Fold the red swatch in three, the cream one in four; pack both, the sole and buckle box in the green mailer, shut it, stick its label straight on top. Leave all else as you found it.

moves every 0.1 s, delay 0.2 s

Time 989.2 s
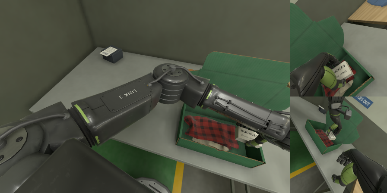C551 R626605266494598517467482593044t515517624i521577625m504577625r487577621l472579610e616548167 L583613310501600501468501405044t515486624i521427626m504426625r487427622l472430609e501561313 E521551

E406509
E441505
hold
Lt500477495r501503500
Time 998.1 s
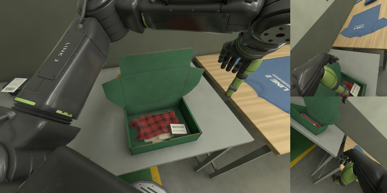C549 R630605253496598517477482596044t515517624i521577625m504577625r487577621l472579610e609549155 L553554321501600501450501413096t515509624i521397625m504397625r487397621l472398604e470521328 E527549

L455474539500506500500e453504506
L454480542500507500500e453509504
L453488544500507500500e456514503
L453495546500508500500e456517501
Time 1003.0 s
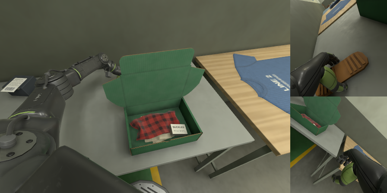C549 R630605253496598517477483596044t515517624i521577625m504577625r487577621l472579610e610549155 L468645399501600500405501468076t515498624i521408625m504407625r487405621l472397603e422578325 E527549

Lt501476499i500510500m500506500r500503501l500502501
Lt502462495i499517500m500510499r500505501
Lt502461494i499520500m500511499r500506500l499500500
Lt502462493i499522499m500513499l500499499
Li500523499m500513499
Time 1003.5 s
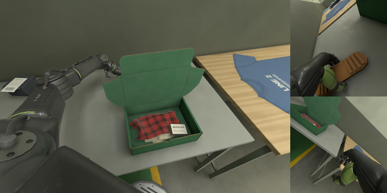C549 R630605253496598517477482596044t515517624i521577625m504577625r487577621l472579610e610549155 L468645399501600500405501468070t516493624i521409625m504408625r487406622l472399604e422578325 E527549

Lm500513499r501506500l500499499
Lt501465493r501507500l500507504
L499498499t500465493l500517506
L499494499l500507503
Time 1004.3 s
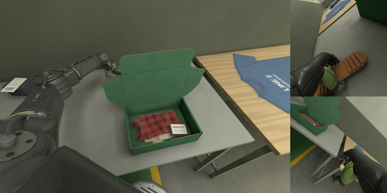C549 R630605252496598517477483596044t515517624i521577625m504577625r487577621l472579610e610549155 L468642399501600500405501468067t516491624i521410625m504409625r487408621l472410609e420575325 E527549

R498495508501505500500t500503500i500497500m500497500 L477469487500495500500l500501500
R496493511502507500500t501511498i500494499m500497500 L467471482500493500500
R496492514503507500500t500497500i500501500m500499500 L461475478500492500500
R496492515502508500500 L458476476500491499500
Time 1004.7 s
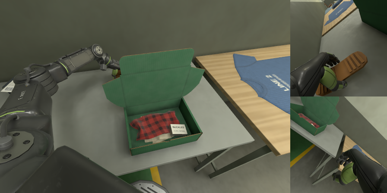C549 R630604255497598518481481597035t515523624i521573625m504574625r487574621l472576610e610548156 L461629395501600501407501462067t516491624i521411625m504409625r487408621l472415610e406568319 E527549

R497493516502508500500 L459476476500491499500
R497493516503508500500 L459476477500491500500
R497492515503508500500 L459476477500491500500
R497493515502508500500 L460477476499491500500
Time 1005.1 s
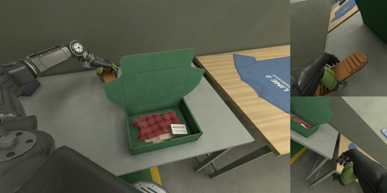C549 R629601263499598522493478597038t515521624i521573625m504573625r487574621l472576610e613548158 L443619385501600501414501450067t516491624i521411625m504409625r487408621l472416610e390559305 E527549

R497493514502508500500 L462478478499492500500
R498494511502506500500 L471483483500494500500
R500496507502504500500 L482488489500496500500t499465493m501512499l500499500
R500498504 L492493495
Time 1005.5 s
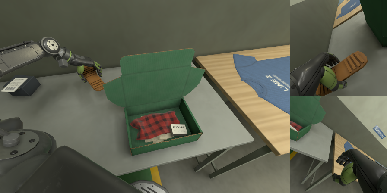C549 R627598270502597525505475597038t515520624i521574625m504573625r487574621l472576610e615547161 L425609375501600501421501438067t516491624i521411625m504409625r487408621l472416610e382548291 E527549

R500500501
hold
L500499500
hold
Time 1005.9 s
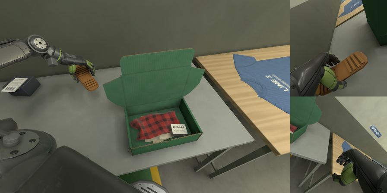C549 R627597271502596526507474596038t515520624i521574625m504573625r487574621l472576610e615547161 L423608373501600500422501437067t515491624i521411626m505409625r488408621l472415610e381547289 E527549

hold
hold
R502500499
R503500499 L502498499
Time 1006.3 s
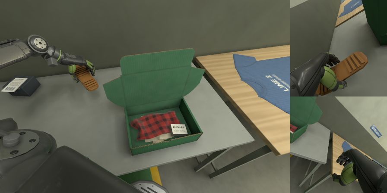C549 R627597271502596526507474596038t515520624i521574625m504573625r487574621l472576610e615547161 L423608373501600500422501437067t515491624i521411626m505409625r488408621l472415610e381547289 E527549

hold
hold
hold
L500499500 B500498502
B498491509
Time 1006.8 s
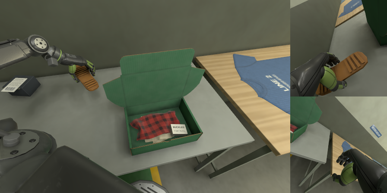C549 R628597271502596526507474596038t515520624i521574625m504573625r487574621l472576610e615547161 L423607373501600500422501437067t515491624i521411626m505409625r488408621l472415610e381547289 E527549

B496480521
R503501497 B494469533
R505502495500501501500 B493459542
B491450551
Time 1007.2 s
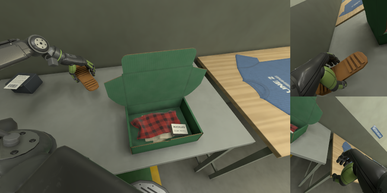C549 R629597270503597526507474596038t515520624i521574625m504573625r487574621l472576610e617547160 L424608373501600500422501437066t515491624i521411626m505409625r488408621l472415610e382547288 E527549

B491444557
R500499500 B491441561
B491441561
B491442561
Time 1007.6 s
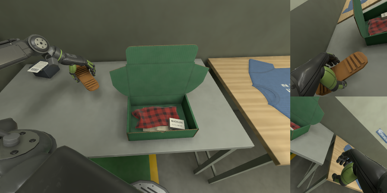C549 R628598271502597526508474596038t515520624i521574625m504573625r487574621l472576610e615547162 L423607373501600501422501437067t515491624i521411626m505409625r488408621l472415610e381547290 E527549

B491446557
B492452550
B493459542
B495469533
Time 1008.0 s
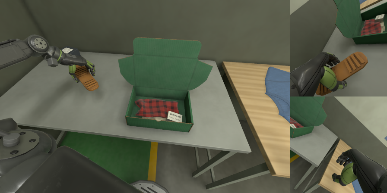C549 R627598271502597526508474596038t515520624i521574625m504573625r487574621l472576610e618547163 L423607374501600501422501437067t515491624i521411626m505409625r488408621l472415610e381547287 E527549

B497481521
Lt501465493 B498492509
hold
hold
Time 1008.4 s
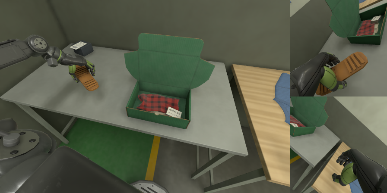C549 R627598271502597526508474596038t515520624i521574625m504573625r487574621l472576610e614547163 L422607374501600501422501437067t515491624i521411626m505409625r488408621l472415610e379547290 E527549

hold
hold
hold
E496498
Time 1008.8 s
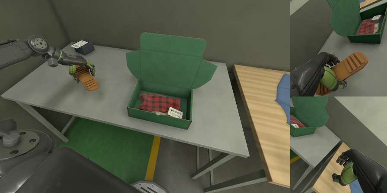C549 R628597271502597526508474596038t515520624i521574625m504573625r487574621l472576610e616547161 L423608373501600500422501437067t515491624i521411626m505409625r488408621l472415610e382547289 E527549

E485492
E476486
E477487
hold
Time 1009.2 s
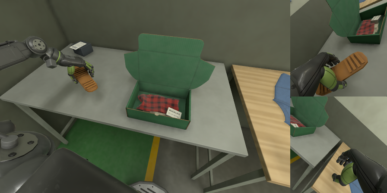C548 R626598275501597526504474596038t515520624i521574625m504573625r487574621l472576610e617547165 L418608370501600500424501434067t515491624i521411626m505409625r488408621l472415610e379548285 E525548

hold
hold
hold
hold
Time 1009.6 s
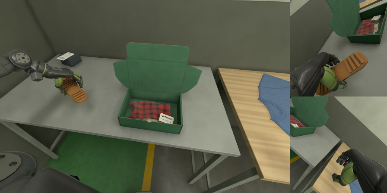C546 R623599283500597526498474597038t515520624i521574625m504573625r487574621l472576610e621548173 L409609364501600500429501430067t515491624i521411626m505409625r488408621l472415610e375548277 E521546

hold
R495496508500500503500 L510499499500498500500
R488491518499500506500 L521499499500496500500
R480485531498500511500 L534500500500494501500
R474480542498500515500 L546500500500492501500
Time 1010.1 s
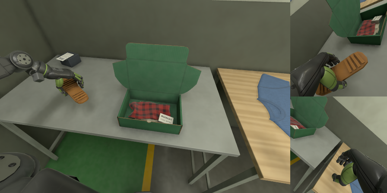C546 R620597287495597525499475597038t515520624i521574625m504573625r487574621l472576610e624549177 L413609364501600500431501428067t515491624i521411626m505409625r488408621l472415610e376548277 E521546

R470477547498500516500 L552499500500491500500
R469476547497501516500 L553497500500491500500
R469475547497501516500 L552497499500490500500
R469475547498500516500 L551497499501490499500t502465493r500507501
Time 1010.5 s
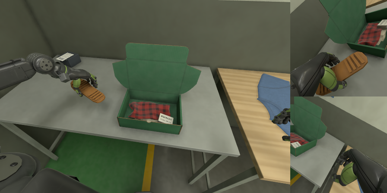C546 R604586309470593521506480598038t515520624i521574625m504573625r487574621l472576610e631555198 L438609364500600500442500419067t515491624i521411626m505409625r488408621l472415610e377552283 E521546

R469475546499500516500e502501554 L551497499501490499500
R469476545498501516500e497499553 L552496499500490500500e523523534
R469476545498501516500 L552497498500491500500r500505500e527521535
R468477546498501516500 L553498498501491500500
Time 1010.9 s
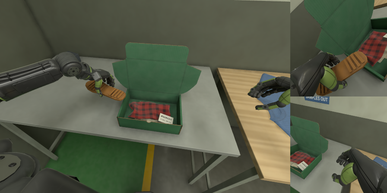C546 R589575330447583517510486598038t515520624i521574625m504573625r487574621l472576610e632556222 L461608364501600501455501411066t516492624i521411626m505410625r487409622l472415610e385562295 E521546

R468478547498501516500 L552501498500490500500
R467479547498501517500 L553501498500490500500
R467482546498501517500 L553503498500491500500
R466484547499501517500e472503550 L555505498500491500500
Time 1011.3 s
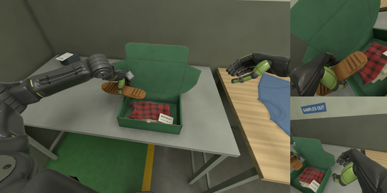C546 R576566348430570515513492599038t515520624i521574625m504573625r487574621l472576610e625557245 L481609363500600501467501406066t516492624i521411626m505409625r487408622l472415610e401571311 E521546

R467487548499501517500e468502547 L554508498500490500500
R468489546498501516500 L552510497501490500500
R475493535499501512500 L540509498501493501500
R482496522500501508500 L527506498500496500500
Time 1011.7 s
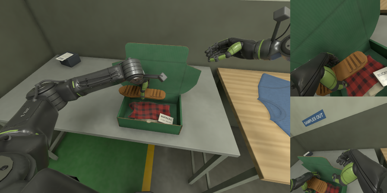C546 R560560369415550513515500599038t515520624i521574625m504573625r487574621l472576610e611558266 L504613363500600501481501402067t516492624i521411626m505409625r487408622l472415610e425579321 E521546

R492498509500501504500 L512501498500498500500
Lt500464493
L500498499
hold
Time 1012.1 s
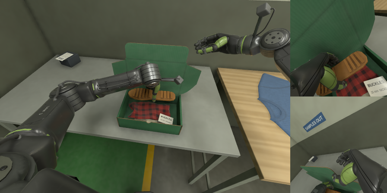C546 R555559375411544513515501599038t515520624i521574625m504573625r487574621l472576610e605559272 L512615362500600501485501401066t516492624i521411626m505409625r487408622l472415610e433581323 E521546

R500499499
hold
R499498499
R499497499
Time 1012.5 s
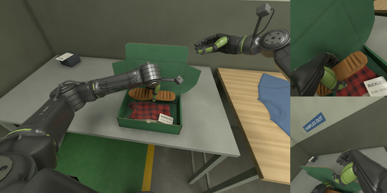C546 R555559376411544513515501599038t515520624i521574625m504573625r487574621l472576610e605559272 L512615363500600501485501401066t516492624i521411626m505409625r487408622l472415610e433581323 E521546

hold
Lt499465493
hold
hold
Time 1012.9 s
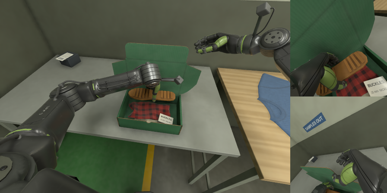C546 R555559376411544513515501599038t515520624i521574625m504573625r487574621l472576610e604559272 L512615363500600501485501401067t516492624i521411626m505409625r487408622l472415610e433581323 E521546

L500505498
L501513498
L502525498e500508497
L502533498
